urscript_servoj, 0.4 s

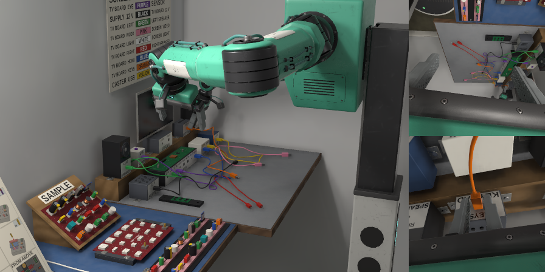R joints 40 48 -45 59 61 -56 1, 698 -550 120, 37 -1 -93, 0 100 0, 21. L joints 58 91 -66 134 108 -63 -60, 376 305 389, 4 -51 -86, 99 -10 10, 110. Torso joints 849. Base. Camera -226 1705 803, 34 -89 -29, -93 -36 1
servoj([0.6988, 0.8394, -0.7771, 1.0289, 1.0565, -0.9793, 0.0252]) # right
rq_move(207) # right
servoj([1.0210, 1.5861, -1.1520, 2.3414, 1.8798, -1.0917, -1.0527]) # left
rq_move(0) # left
set_torso([0.849])
set_base([0.000, 0.000, 0.0000])

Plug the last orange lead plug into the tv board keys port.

servoj([0.6170, 0.9906, -0.7863, 1.2738, 1.2202, -0.9824, -0.2123]) # right
servoj([1.0198, 1.5833, -1.1531, 2.3383, 1.8780, -1.0916, -1.0532]) # left
